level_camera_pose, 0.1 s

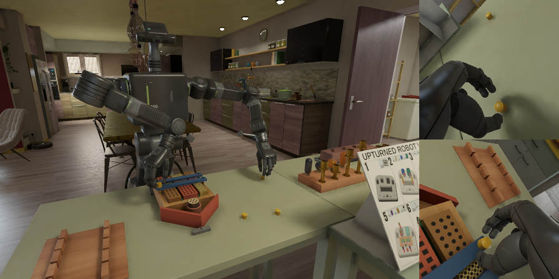R -193 371 765, -2 100 0, -59 -1 -81, 29, tips 15 25 124, 23 69 125, 7 69 125, -10 40 66, -21 39 59. L 247 422 984, 0 100 -1, -23 1 97, 35, tips 15 -22 124, 24 -72 125, 6 -72 125, -10 -40 66, -21 -39 60. Base. Camera 462, 0 26 97, 100 1 0
R452593441498600500441499419029t500500500i500500500m500500500r500500500l500500500 L562605496500600499477501597035t500500500i500500500m500500500r500500500l500500500 B500500500

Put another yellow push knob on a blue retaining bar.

R452593441498600500441499419027t500502500i500498500m500498500 L562606496500600499477501597035r500500499
